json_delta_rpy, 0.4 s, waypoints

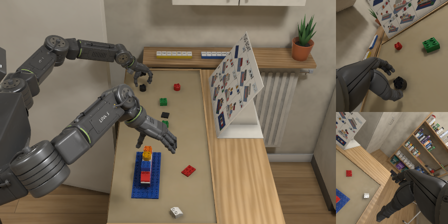R 537 -9 331, 0 0 -100, 100 0 0, 81, tips 13 -10 103, 18 89 104, 3 90 105, -11 90 102, -24 88 86. L 459 697 49, 0 0 -100, -86 -50 0, 49, tips 13 -8 104, 20 -70 106, 5 -70 105, -8 -34 55, -18 -32 50. Base. Camera 563 -879 1172, 1 77 -64, 100 0 1

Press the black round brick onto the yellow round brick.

{"right": {"position": {"x": 0.0, "y": 0.1, "z": 0.0}}, "left": {"position": {"x": 0.0, "y": 0.0, "z": -22.0}, "rotation": {"roll": -0.4, "pitch": -0.2, "yaw": -0.4}, "grip": 0.43, "thumb": {"thumb_x": 0.1, "thumb_y": -7.7, "thumb_z": 0.0}, "index": {"index_x": -0.7, "index_y": 7.4, "index_z": -0.7}, "middle": {"middle_x": 0.0, "middle_y": 9.0, "middle_z": 0.1}, "little": {"little_x": 0.2, "little_y": 0.1, "little_z": 0.0}}, "base": {"forward": -0.1, "left": -0.1, "turn_left": 0.0}}
